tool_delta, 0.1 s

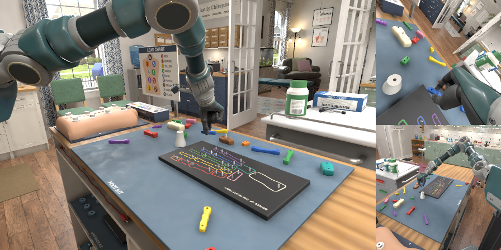R 66 283 827, 0 100 0, 43 0 90, 3, tips 15 34 124, 16 57 125, 6 45 63, -10 43 56, -22 42 51. Base. Camera 362, -1 30 95, 100 4 0

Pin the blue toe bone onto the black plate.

R492482500500500516497t501512496i502488495m500500500r500499500l501500501 B500500500
